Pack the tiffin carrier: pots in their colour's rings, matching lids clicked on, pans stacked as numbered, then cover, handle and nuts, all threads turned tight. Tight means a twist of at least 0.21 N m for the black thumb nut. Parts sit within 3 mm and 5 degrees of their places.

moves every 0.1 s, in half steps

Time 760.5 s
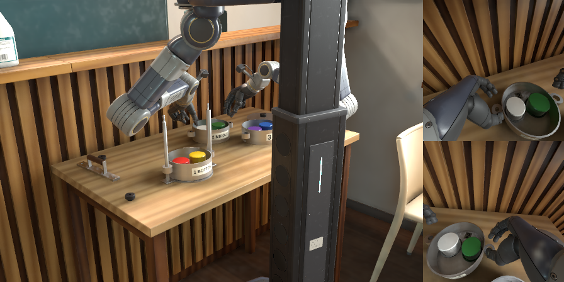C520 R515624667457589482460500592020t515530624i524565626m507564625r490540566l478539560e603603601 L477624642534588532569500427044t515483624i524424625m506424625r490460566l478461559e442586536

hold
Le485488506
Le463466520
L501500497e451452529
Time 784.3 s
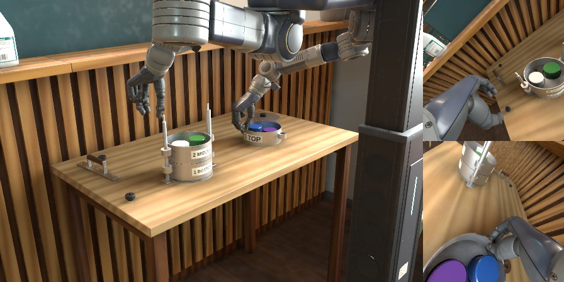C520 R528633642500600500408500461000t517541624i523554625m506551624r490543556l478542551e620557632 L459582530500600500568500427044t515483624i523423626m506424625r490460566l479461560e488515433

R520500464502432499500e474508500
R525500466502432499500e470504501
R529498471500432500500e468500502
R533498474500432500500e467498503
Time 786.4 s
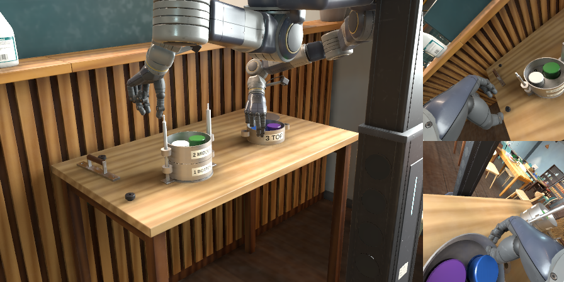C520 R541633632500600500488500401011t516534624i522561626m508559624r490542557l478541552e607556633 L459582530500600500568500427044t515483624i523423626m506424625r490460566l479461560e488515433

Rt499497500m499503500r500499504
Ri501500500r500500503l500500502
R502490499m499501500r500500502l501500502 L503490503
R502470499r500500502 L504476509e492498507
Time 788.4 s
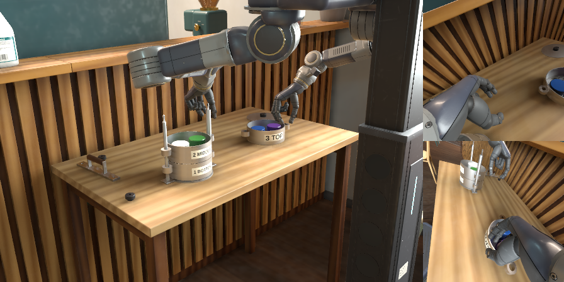C520 R566623637498597475400499504020t515530624i524564626m506564625r490540566l478539560e658551617 L497609612528594518558498419044t515483624i523423626m506424625r490460566l479461560e463550511

R518500523490562506500 L583542576510504492500e544546577
R514500524490562508500 L586542573509504490500e550542575
R513502527492562507500 L586542569509504490500e555540571
R511500528492562507500 L584540567510504492500e559536565
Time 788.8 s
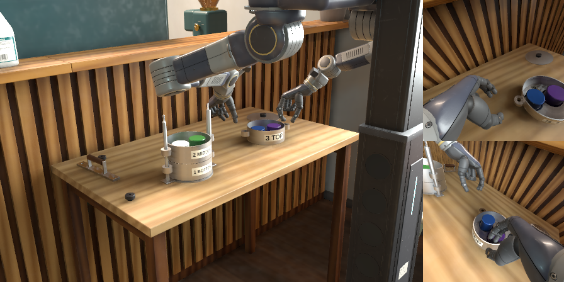C520 R569624643480594473414496550020t515530624i524564626m506564625r490540566l478539560e666549610 L516619629535591522555498417044t515483624i523423626m506424625r490460566l479461560e474559528

R507500523491554506500 L566530551508504493500e551526551
R502500516495538504500 L535514527
R500500511497526503500e475438538 L513504512504500498500
R496502502494522502500e431388574 L509502507504500498500e506502504
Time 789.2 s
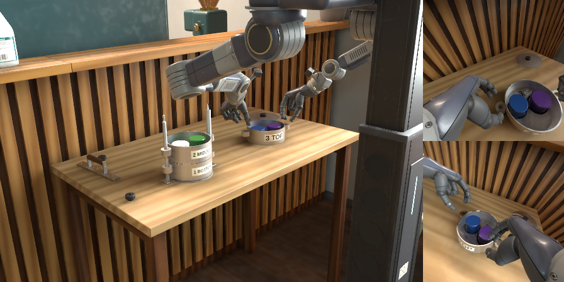C520 R569624647468592477434496575020t515530624i524564626m506564625r490540566l478539560e664537615 L526624637539589524554499416044t515483624i523423626m506424625r490460566l479461560e482563535

R501498508497522503500e394364584 L509502507e510504509
R504492520499524503500e413410553 L507504508502500499500
R502494521495532504500e453466523 L505502502
R505500522493540505500e475496512
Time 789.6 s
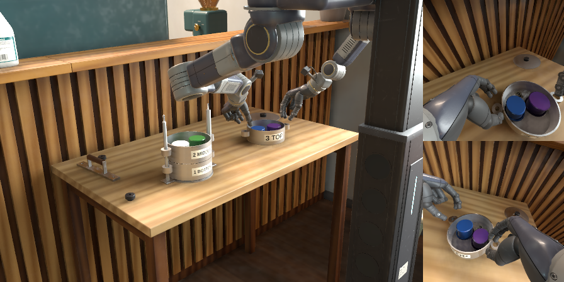C520 R569624650463591480447497584020t515530624i524564626m506564625r490540566l478539560e647517626 L528625639540588525554500416044t515483624i523423626m506424625r490460566l479461560e483564536

R505500524495544504500e482506509 L503496497
R502500521495540504500e487502510
R500500515495530504500e485500510
R501502508498516501500e488502507
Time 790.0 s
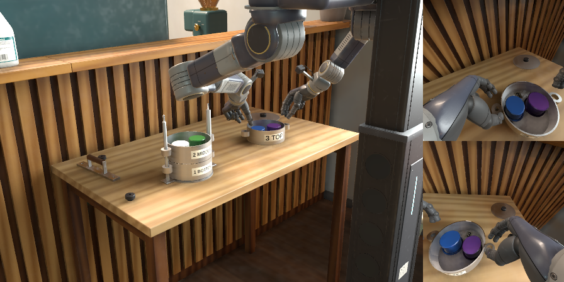C520 R570624656455588489476500597020t515530624i524564626m506564625r490540566l478539560e645517628 L528624639540588525554500416044t515483624i523423626m506424625r490460566l479461560e483564536

R500500500500506500500
hold
hold
hold
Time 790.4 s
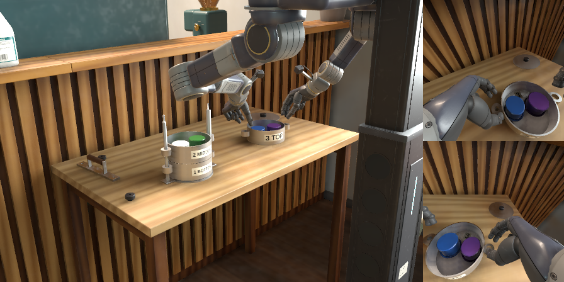C520 R570624657454588490479500598020t515530624i524564626m506564625r490540566l478539560e644518628 L528624639540588525554500416044t515483624i523423626m506424625r490460566l479461560e483564536

R499498498
L497498497
R498498496
hold
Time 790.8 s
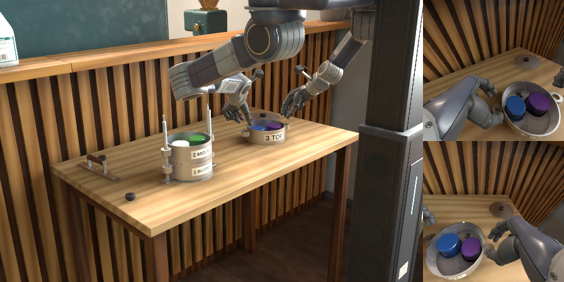C520 R570624657454588490479500598020t515530624i524564626m506564625r490540566l478539560e644518628 L528624639540588525554500416044t515483624i523423626m506424625r490460566l479461560e483564536

hold
R499500498t500499500i500501500m500501500 L499500498
R499512498500498500500t500490500i500509500m500509500 L499514498
R497528499t500488500i500512500m500512500 L501528497500498500500
R499536498 L503536497
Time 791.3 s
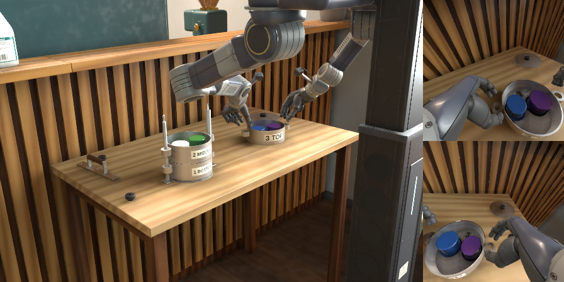C520 R569627657454588490478500598035t515522624i524572626m506572625r490540566l478539560e644521629 L528628639539588525554500416044t515483624i523423626m506424625r490460566l479461560e484566536

R499538498 L501538497
R499536498500500500500 L498536496e512512502
R499530498 L498530496
R501516497 L500516496
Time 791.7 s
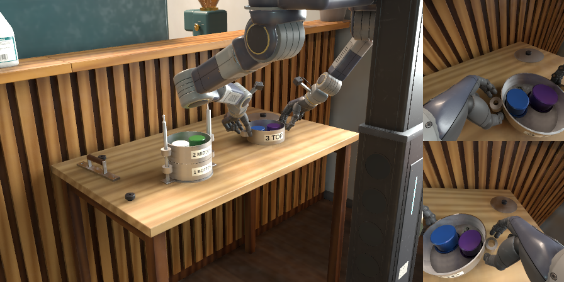C520 R569636657454588489478500597044t515518624i524576626m506576625r490540566l478539560e644529629 L528636639539588525554500416044t515483624i523423626m506424625r490460566l479461560e487569536

L501504497
hold
hold
Rt500504500i500495500m500496500 Lt500496500i500505500m500504500
Rt500512500i500487500m500488500 Lt500488500i500513500m500512500
